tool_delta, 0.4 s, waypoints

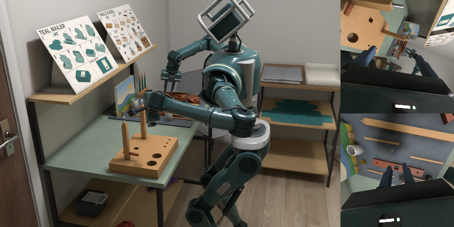R -29 693 1959, -18 97 16, 98 17 8, 28. L -103 563 1354, -20 49 85, -10 -87 48, 110. Base. Camera 835, -1 39 92, 100 3 0

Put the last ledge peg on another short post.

R500500499501500499501 L499500500500500500500 B500447501
